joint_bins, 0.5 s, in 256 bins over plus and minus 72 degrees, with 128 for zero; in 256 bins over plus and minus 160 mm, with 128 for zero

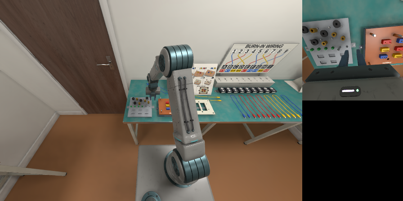R joints -13 39 2 103 -2 38 16, 556 128 911, 0 0 -100, -1 -100 0, 23. Torso joints 565. Base. Camera 0 149 1571, 63 -1 -78, -1 -100 0

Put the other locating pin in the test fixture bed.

117 136 127 125 128 123 139 54 128 128 128 128
